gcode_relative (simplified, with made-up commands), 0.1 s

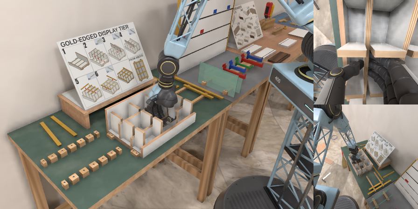R 607 -142 63, 5 -7 -100, 61 -79 8, 8, tips 0 -16 175, 30 15 178, 0 15 178, -30 15 178. Base. Camera 794 799 768, -15 -82 -55, -99 15 3

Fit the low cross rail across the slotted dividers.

G91 G1 X0.3 Y-0.1 Z0.6 A0.0 B0.0 C0.0 S7.7
